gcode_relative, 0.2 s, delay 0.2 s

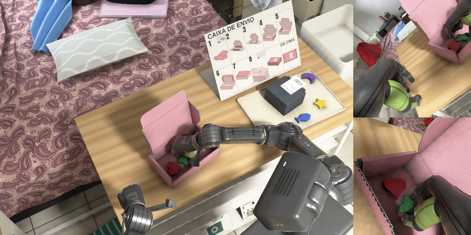R 519 -26 20, 0 -1 -100, 88 48 0, 23, tips 16 21 125, 16 72 125, 6 45 62, -10 43 56, -22 42 51. L 431 231 134, 13 -5 -99, -94 31 -14, 18, tips 15 -24 124, 15 -70 126, 7 -43 74, -10 -40 66, -21 -40 59. Base. Camera -99 410 1347, 48 -33 -81, -62 -78 -5

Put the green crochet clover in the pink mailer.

T1 G91 G1 X0.0 Y0.0 Z0.0 A0.0 B0.0 C0.0 S28.3
T1 M100 (thumb) -1.1 -19.1 2.7
T1 M100 (index) -1.5 16.3 2.4
